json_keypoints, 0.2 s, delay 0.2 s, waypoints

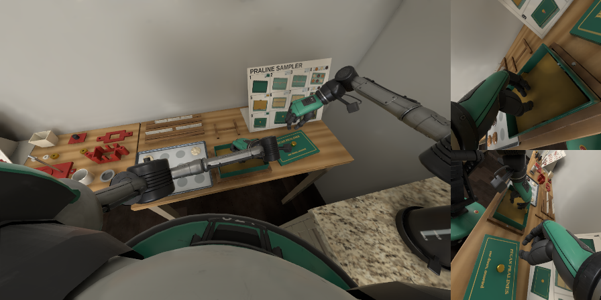R 532 -208 150, 0 -1 -100, -18 98 -1, 4, tips 15 34 125, 16 61 126, 6 44 74, -10 40 66, -21 39 59. L 415 -4 54, -13 27 -95, -92 -39 2, 21, tips 15 -31 125, 24 -73 127, 7 -62 125, -10 -40 66, -22 -39 60. Base. Head 8 56. Camera 72 10 610, 56 8 -83, 14 -99 0
{"right": {"points": [532.7, -207.3, 270.5, 534.5, -220.0, 150.6, 530.2, -196.5, 150.4], "thumb": [14.9, 33.6, 124.7], "index": [16.1, 61.2, 125.7], "middle": [6.5, 43.7, 74.5], "ring": [-9.7, 40.3, 65.7], "little": [-21.2, 39.3, 59.2]}, "left": {"points": [430.7, -36.2, 168.8, 395.7, -12.3, 54.7, 433.5, 3.8, 53.9], "thumb": [14.9, -31.3, 124.5], "index": [23.9, -72.9, 126.9], "middle": [6.5, -62.0, 125.4], "ring": [-9.8, -40.2, 66.0], "little": [-21.6, -39.3, 59.6]}, "base": [0.0, 0.0, 0.000], "head": [0.139, 0.971]}

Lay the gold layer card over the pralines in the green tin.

{"right": {"points": [532.9, -208.3, 270.1, 534.4, -221.5, 150.2, 530.4, -197.5, 150.0], "index": [16.0, 61.3, 125.7], "middle": [5.7, 43.5, 73.9], "ring": [-9.8, 40.5, 65.7], "little": [-20.9, 39.2, 59.2]}, "left": {"points": [428.8, -36.0, 162.2, 401.3, -8.1, 48.3, 419.7, -0.3, 47.5], "thumb": [18.3, -59.4, 113.3], "index": [22.3, -56.1, 121.2], "middle": [5.5, -48.2, 118.9], "ring": [-9.8, -40.2, 62.0], "little": [-20.3, -39.3, 55.7]}, "base": [0.4, -0.5, 0.000]}
